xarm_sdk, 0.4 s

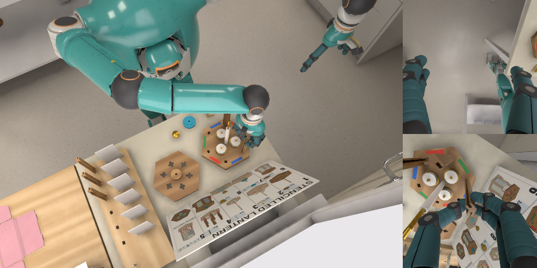R 506 109 1011, 8 -1 -100, 88 46 7, 1, tips 0 -10 145, 12 9 146, -12 8 147. L 416 433 1107, 0 0 -100, 0 -100 0, 126, tips 0 75 145, 12 -74 147, -12 -74 147. Base. Camera 733 -149 1885, -33 15 -93, 47 88 -3
right.set_servo_cartesian([505.7, 108.6, 1010.6, 176.1, 2.4, 117.5])
right.set_gripper_position(9)
right.move_thumb(0.0, -10.0, 144.5)
right.move_index(11.5, 8.8, 145.6)
right.move_middle(-11.5, 8.0, 146.6)
left.set_servo_cartesian([416.1, 432.6, 1106.8, -179.8, 0.2, -0.1])
left.set_gripper_position(850)
left.move_thumb(0.0, 75.1, 145.4)
left.move_index(11.5, -74.1, 146.5)
left.move_middle(-11.5, -74.1, 146.5)
base.move(0.0, 0.0, 0.0)

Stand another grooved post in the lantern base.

right.set_servo_cartesian([505.6, 108.8, 1000.7, 176.1, 2.4, 117.6])
right.set_gripper_position(3)
right.move_thumb(0.0, 3.9, 137.7)
right.move_index(11.5, -0.9, 141.4)
right.move_middle(-11.5, -4.7, 141.2)
left.set_servo_cartesian([416.3, 432.5, 1106.8, -179.8, 0.2, -0.1])
base.move(-0.1, 0.2, 0.0)
